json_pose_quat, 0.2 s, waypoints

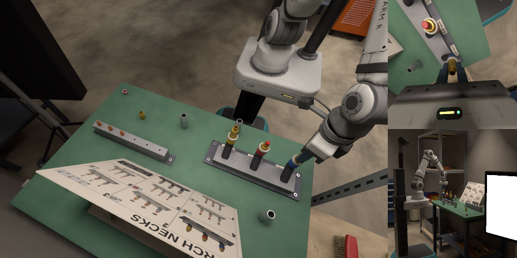R 486 154 151, -1 -1 -100, -90 43 0, 20. Base. Camera 795 -57 609, -50 -19 -84, -38 93 1
{"arm": {"position": [0.486, 0.154, 0.151], "rotation": [0.006, 0.536, -0.844, 0.001], "gripper": 0.020}, "base": [0.000, 0.000, 0.000]}

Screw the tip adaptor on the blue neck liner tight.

{"arm": {"position": [0.486, 0.154, 0.152], "rotation": [0.004, 0.324, -0.946, 0.004], "gripper": 0.030}}
